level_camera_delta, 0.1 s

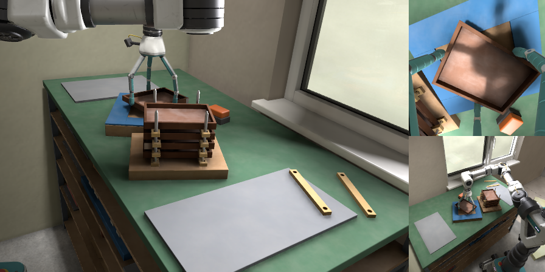R -144 406 1086, -1 100 -1, 72 1 70, 144, tips 0 -73 200, 70 41 200, -70 42 200. Base. Camera 1290, 4 44 90, 100 -8 0

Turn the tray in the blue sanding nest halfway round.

R501500498501475500484t500504500i476494502m524495503 B500500500
